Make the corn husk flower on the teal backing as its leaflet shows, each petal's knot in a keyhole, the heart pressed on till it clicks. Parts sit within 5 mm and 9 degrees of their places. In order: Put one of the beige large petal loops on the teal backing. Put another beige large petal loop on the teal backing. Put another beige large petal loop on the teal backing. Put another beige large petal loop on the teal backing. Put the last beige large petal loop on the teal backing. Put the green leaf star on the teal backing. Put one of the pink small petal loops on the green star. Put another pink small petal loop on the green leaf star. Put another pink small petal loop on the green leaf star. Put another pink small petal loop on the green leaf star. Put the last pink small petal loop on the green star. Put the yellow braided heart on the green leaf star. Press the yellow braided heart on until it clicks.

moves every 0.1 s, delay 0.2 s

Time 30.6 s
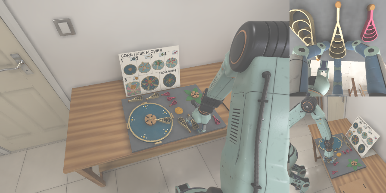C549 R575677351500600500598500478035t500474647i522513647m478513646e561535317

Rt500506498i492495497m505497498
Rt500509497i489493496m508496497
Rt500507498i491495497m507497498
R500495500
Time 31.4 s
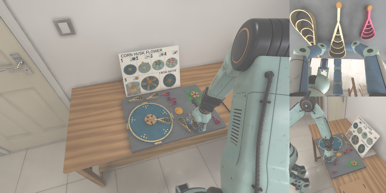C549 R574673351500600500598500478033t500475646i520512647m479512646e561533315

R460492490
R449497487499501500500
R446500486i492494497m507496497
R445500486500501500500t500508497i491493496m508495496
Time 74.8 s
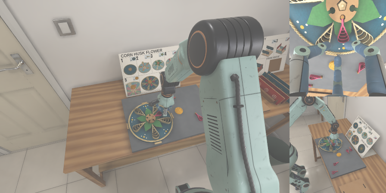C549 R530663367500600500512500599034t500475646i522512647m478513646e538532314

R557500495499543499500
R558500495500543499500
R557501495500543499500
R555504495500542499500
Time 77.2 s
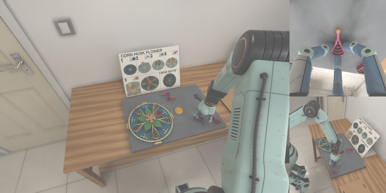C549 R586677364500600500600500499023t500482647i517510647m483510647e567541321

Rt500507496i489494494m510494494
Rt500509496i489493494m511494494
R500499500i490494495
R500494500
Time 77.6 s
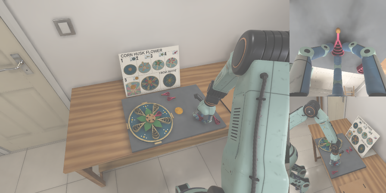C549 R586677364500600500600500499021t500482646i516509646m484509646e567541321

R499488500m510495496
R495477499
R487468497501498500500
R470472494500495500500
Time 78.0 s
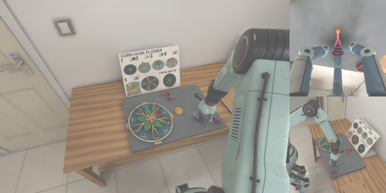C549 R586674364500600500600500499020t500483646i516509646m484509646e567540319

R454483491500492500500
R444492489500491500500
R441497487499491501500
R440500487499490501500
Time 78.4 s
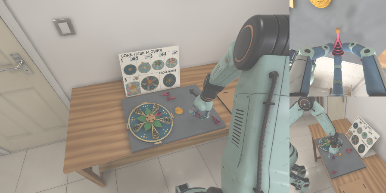C549 R574663361501600501600499506020t500483646i516509646m484509646e559530312

R440500488500490501500
R441500487500491501500
R442500488500491500500
R447502489500491500500
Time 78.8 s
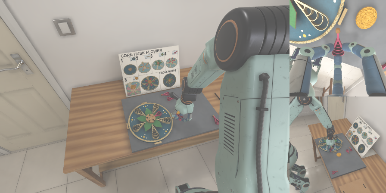C549 R547663355500600500598499520020t500483646i516509646m484509646e546527309

R454504490499492501500
R472506494
R487508497500498501500
hold
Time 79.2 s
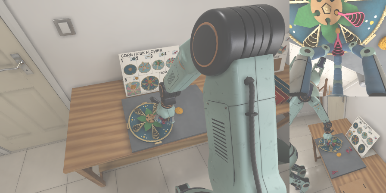C549 R524663350501600500594499533020t500483646i516509646m484509646e535526307

R500502500
hold
hold
R499502501
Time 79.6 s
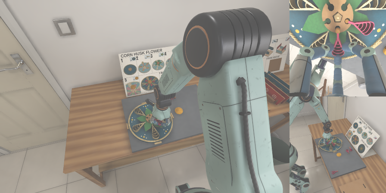C549 R521666350500600500594500535020t500483646i516509646m484509646e533528308

R498503501
R499503500
R500503500
R500504500
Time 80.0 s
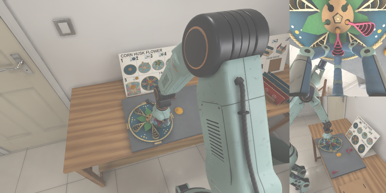C549 R520666350500600500594500535020t500483646i516509646m484509646e533528308

R500504500
R500505500
R500506500
R500505500
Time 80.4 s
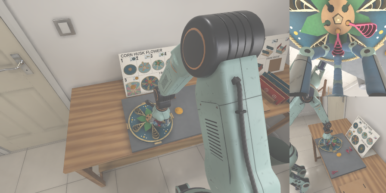C549 R520668350500600500594500535020t500483646i516509646m484509646e532529309

R500504500
hold
hold
hold
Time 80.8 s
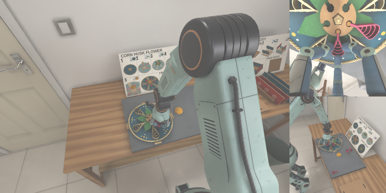C549 R520670350500600500594500535020t500483646i516509646m484509646e532531311

Rt500504499i495496498m505497498
Rt500499500i499500500m501500500
Rt500498500i502501500m498501500
Rt500496500i503502500m496502500
hold
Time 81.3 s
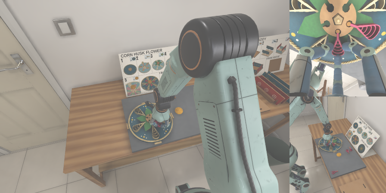C549 R520670350500600500594500535022t500481647i517509647m483510647e532531311

Ri502502500
Rt500498500i502501500
Rt500498500
R500497500
R500492500
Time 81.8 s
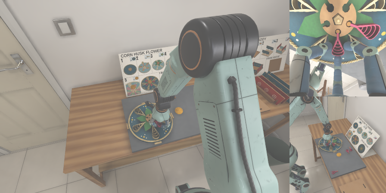C549 R520670350500600500594500535030t500478647i520512647m480512647e532531311

R504486501500501500500t500498500i502501500m498501500
R512482501500502500500
R527483502500505500500i501501500
R543491503499508500500
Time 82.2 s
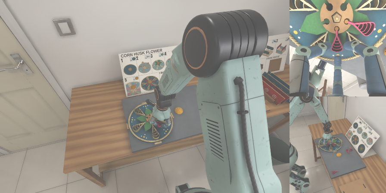C549 R522666350500600501594500534033t500476647i521512647m479512647e533529309

R553498504499509500500
R556500505500510500500
R558500505500511499500
R558500505500510499500
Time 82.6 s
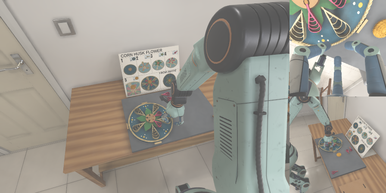C549 R541662352499600500597501522035t500475647i522513647m478513647e542525307

R557501505500510499500
R557501505500510499500
R558500505500510499500
R557500504500510499500
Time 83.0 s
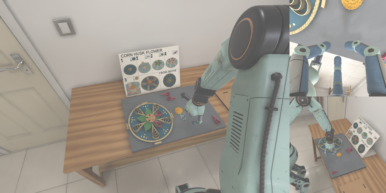C549 R567662354499600500600501507035t500475647i522513647m478513647e554526308

R557502505500510499500
R557504505500511499500
R553509504500510499500
R547518504500508499500
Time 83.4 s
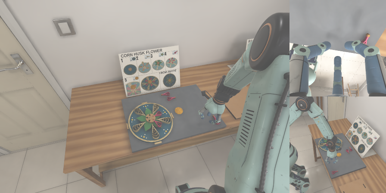C549 R592663356499600500600501491035t500475647i522513647m478513647e567530310

R534520503500506499500
R518515502
R506508501501501499500
hold
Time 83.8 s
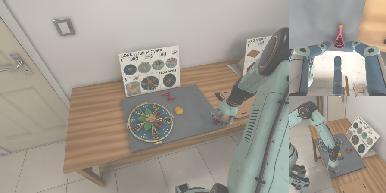C549 R610670357500600500598500480035t500475647i522513647m478513647e579538314

R500500500500500500500
hold
hold
R498502500
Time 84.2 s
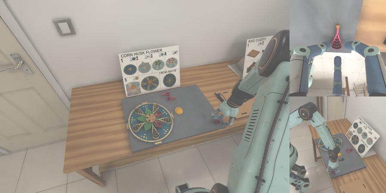C549 R611671357500600500598500479035t500475647i522513647m478513647e580539315

R497505501
R498510501
R499513500
R500512499
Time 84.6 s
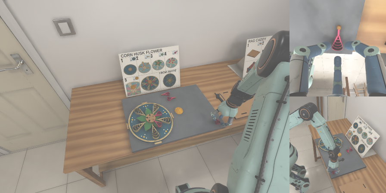C549 R610672358500600500598500479035t500475647i522513647m478513647e580540315

R500507500t500505500i495497500m504498500
hold
Rt500505500m504498500
Rt500505500i495497500m504497500
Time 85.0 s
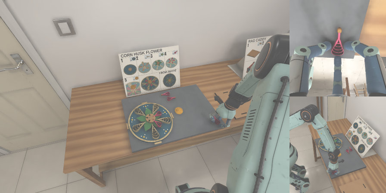C549 R610677358500600500598500479031t500477647i520512647m479512647e581543317

Rt500505500i495497500m504497500
Rt500505500i495497500m504497500
Rt500503499i496498498m504498498
Rt500506497i492495495m508496496
Rt500509495i488493493m512494493
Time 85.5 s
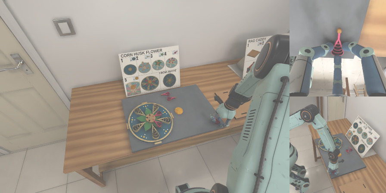C549 R610677358500600500598500479022t500482647i516509648m483510647e581543317

Rm511494494
R500499500i489494494
R500495500
R498489500500501500500
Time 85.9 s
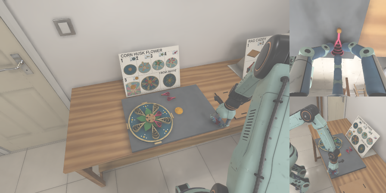C549 R610677358500600500598500479020t500482646i515509647m484510646e581543317

R490477499500502500500
R480467498500503500500
R464470495500506500500
R449478494500509500500
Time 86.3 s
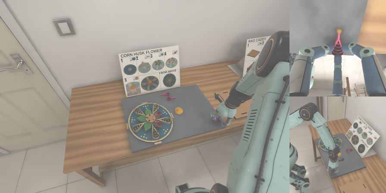C549 R608671357500600500598500478020t500482646i515509647m484510646e578539315

R443489494500510500500
R440496494499510500500
R441500493499510500500
R442500493500510501500
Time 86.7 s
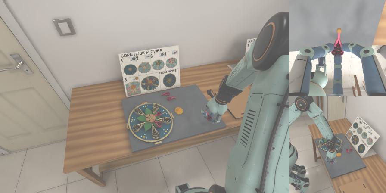C549 R588661355500600501594500467020t500482646i515509647m484510646e566528309

R442500493500510501500
R441500494500510501500
R440500494500509501500
R440500493500510501500
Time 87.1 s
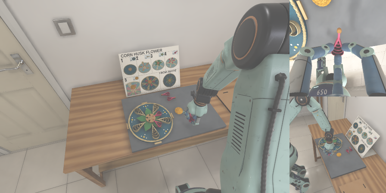C549 R562661352501600500588499453020t500482646i515509647m484510646e553525307

R441500493500510501500
R441500494500510501500
R441500494500510501500
R443501494500510501500
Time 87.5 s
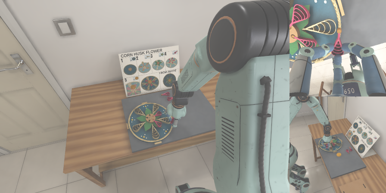C549 R536661349501600500580500440020t500482646i515509646m484510646e540524305

R447504494500509500500
R456507495500507500500
R472510497500505501500
R489510499i490493494m509493495
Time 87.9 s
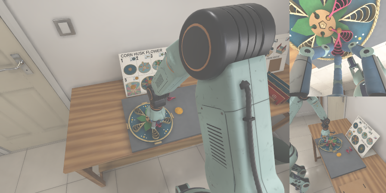C549 R511662346501600500571500429020t500482646i515509646m484510646e529526304

R497506500
hold
R500500500
hold
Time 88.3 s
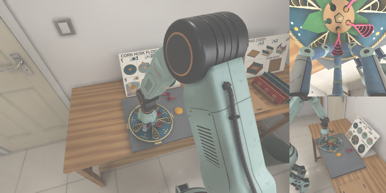C549 R503666345500600500567500426020t500482646i515509646m484509646e524529305

hold
R500501500
R499503501
R499503501
R500503500
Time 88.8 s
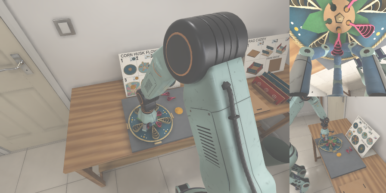C549 R503666345500600500567500426020t500482646i515509646m484509646e524529306

R500503500
R500504500
R500505500
R500506500
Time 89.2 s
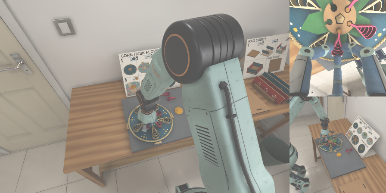C549 R503667345500600500567500426020t500482646i515509646m484509646e524530307

R500505500
R500504500
hold
hold
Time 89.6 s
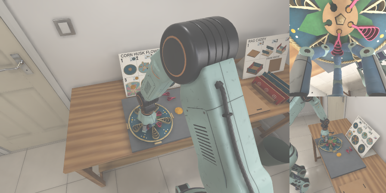C549 R503670345500600500567500426020t500482646i515509646m484509646e523531308

Ri491493495m510495495
hold
Rt500507497i493495497m508496497
Rt500502499i497498499m502498499
Rt500499500i500501500m499500500
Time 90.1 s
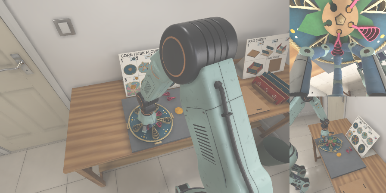C549 R503670345500600500567500426020t500482646i515508646m484509646e523531308

Rt500497500i502502500m497501500
Rt500496500i503502500m496502500
hold
Rt500497500i503501500m498501500
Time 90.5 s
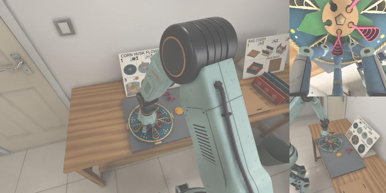C549 R503670345500600500567500426024t500480647i517510647m482510647e523531308

Ri502501500
R500499500
R500495500i501501500
R501489501500499500500t500498500i502501500m498501500
R504482508500494500500i502501500
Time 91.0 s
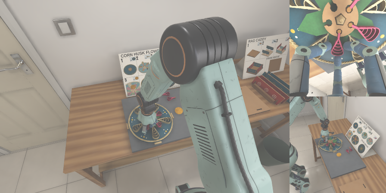C549 R503670345500600500567500426031t500476647i520511647m480512646e523531308

R509478517500487500500
R517484531499476500500
R524493543499466500500
R527499549500461500500
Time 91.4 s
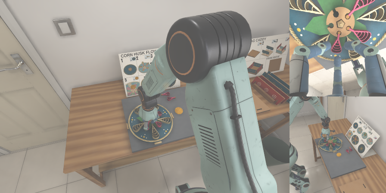C549 R505663349500600501574500433034t500474647i522512647m478512646e526528306

R527500551500459500500
R528500551500459500500
R528501551501459500500
R528501551501459500500
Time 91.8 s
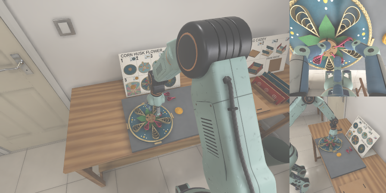C549 R516661369500600499599500483035t500474647i522512647m478513647e532534314

R528501551500459500500
R528504552500458500500
R527509550501459500500
R525518546501463500500
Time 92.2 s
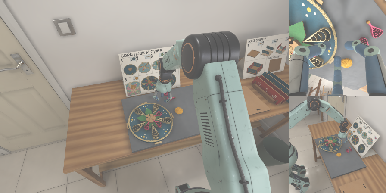C549 R528661392500600499590501544035t500474647i522512647m478513647e538545325

R520523537501470500500
R513520524501481500500
R505513511501491500500
R500505503
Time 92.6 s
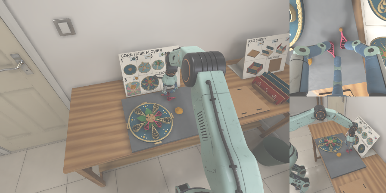C549 R539668411500600499554501584035t500474647i522512647m478513647e543565335

hold
R500500500
hold
R500501500
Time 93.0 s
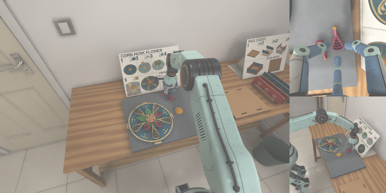C549 R540671415500600500547500588035t500474647i522512647m478513647e544570337

R500503500
R501505499
R501509499
R500513500
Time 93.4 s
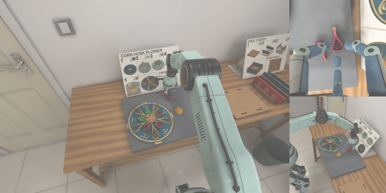C549 R541672415500600500547500588035t500474647i522512647m478513647e544570337

R499511501
R500507500t500505500i495497500m504498500
hold
Rt500505500m504498500
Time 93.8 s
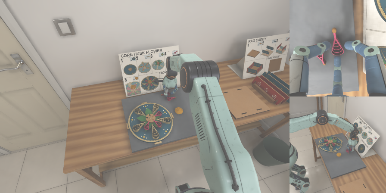C549 R541676414500600500547500588035t500474647i522512647m478513647e544573338

Rt500505500i495497500m504498500
Rt500505500i495497500m504498500
Rt500505500i495497500m504498500
Rt500502499i497498498m503498499
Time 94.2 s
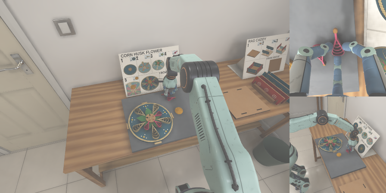C549 R541677414500600500547500588023t500481647i517509647m482510647e544573338

Rt500505497i493496495m507496496
Rt500508495i488493493m511494494
Rt500509496m511494494
R500499500
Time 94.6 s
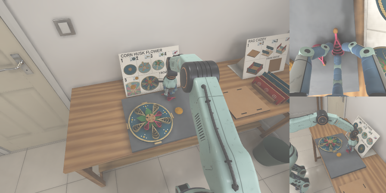C549 R541677414500600500547500588021t500482647i516509647m483509647e544573338

R500495500
R499488499500499500500
R496476496500494500500
R490468490500487500500
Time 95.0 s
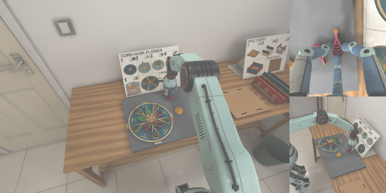C549 R541675414500600500547500588020t500482646i515509646m484509646e544572338

R478473477500473500500
R468485465500459500500
R463494459499451500500
R460498456499447500500
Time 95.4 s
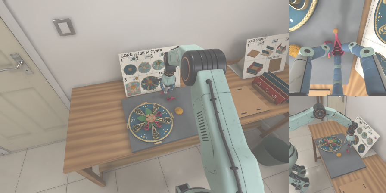C549 R534664407500600501518499598020t500482646i515509646m484509646e541560333

R460500456499447500500
R460500456499448500500
R464500460499453500500
R469501466499459500500
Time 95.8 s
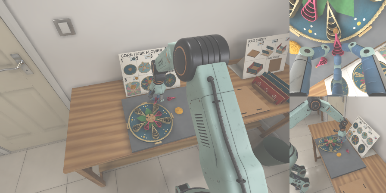C549 R516663388500600501442499581020t500482646i515509646m484509646e533546324

R480504479499473501500
R491507491499488501500
R498506497499496500500
hold
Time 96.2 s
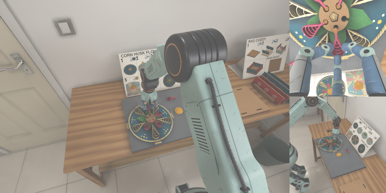C549 R505664376500600501409499542020t500482646i515509646m484509646e526540318

hold
hold
R500501501500498500500
R499503501500497500500
R499503500500498500500
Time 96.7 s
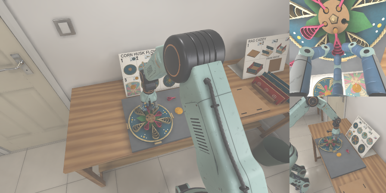C549 R505666375500600500409500540020t500482646i515509646m484509646e526541318

R500503500
R500503500
R500504500
R500505500
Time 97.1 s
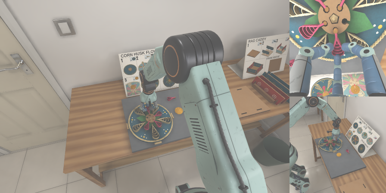C549 R505667375500600500407500538020t500482646i515509646m484509646e526542319

R500506500
R500505500
R500504500
Ri490493495m511495495
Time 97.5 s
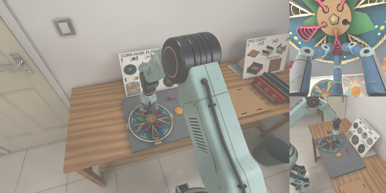C549 R505669375500600500407500538020t500482646i515509646m484509646e525543320

R500501500
hold
hold
Rt500506497i492495496m508496496
